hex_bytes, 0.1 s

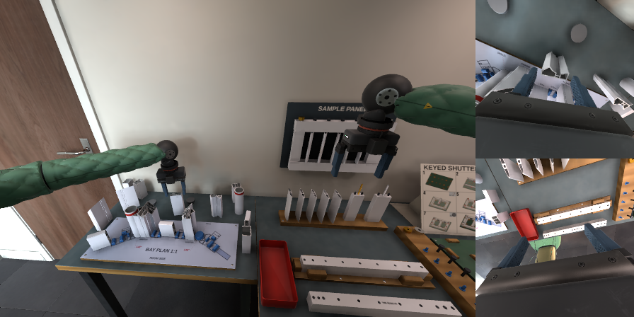R 338 262 419, 0 100 0, 100 0 -7, 110. L -285 501 632, 0 100 0, 99 0 17, 67. Base. Camera 636, 0 46 89, 100 0 0

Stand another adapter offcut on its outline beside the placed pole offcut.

8008008008008008000008047FE869800800800650800800800
